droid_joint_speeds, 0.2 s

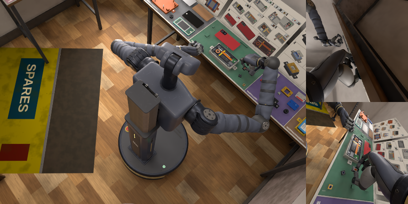R joints 63 39 -42 94 86 -87 -34, 559 -158 873, 9 -2 -100, 22 98 0, 6, tips 18 32 107, 18 60 108, 7 44 66, -10 42 59, -22 41 54. L joints 11 53 -41 125 -49 -18 1, 532 154 819, 100 6 7, -6 100 0, 0, tips 18 -36 106, 19 -55 108, 6 -44 67, -10 -41 60, -22 -40 55. Torso joints 525. Base. Camera -410 -322 2164, 30 27 -92, 72 -69 4

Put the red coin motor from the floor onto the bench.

[0.00, 0.00, 0.00, 0.00, 0.00, 0.00, 0.00, 0.98, 0.000, 0.000, 0.000, 0.000, 0.000, 0.000, 0.000, 0.000, 0.000, 0.000, 0.000, 0.000, 0.000, 0.000, 0.000, -0.04, -0.02, 0.03, -0.02, -0.04, 0.02, 0.02, 1.00, 0.000, 0.000, 0.000, 0.000, 0.000, 0.000, 0.000, 0.000, 0.000, 0.000, 0.000, 0.000, 0.000, 0.000, 0.000, 0.000, 0.000, 0.000, 0.00]
